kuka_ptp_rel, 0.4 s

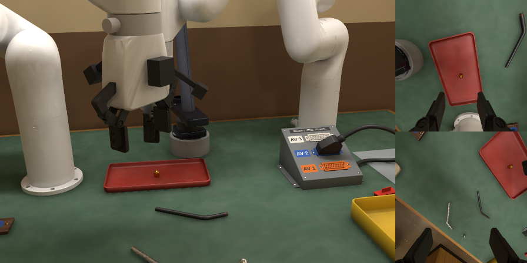R joints 91 -52 -53 150 -41 73 -150, 321 -176 1003, 0 0 -100, -59 81 0, 89. L joints -25 -16 105 131 25 47 127, 126 -114 941, -3 -3 -100, 90 -43 -2, 54. Camera 891 -279 1214, -89 30 -35, 33 95 -2

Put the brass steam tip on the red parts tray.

L: PTP_REL {A1 4.38, A2 3.06, A3 -4.36, A4 -0.48, A5 -4.37, A6 1.25, A7 3.05}
L: GRIP(88.7)
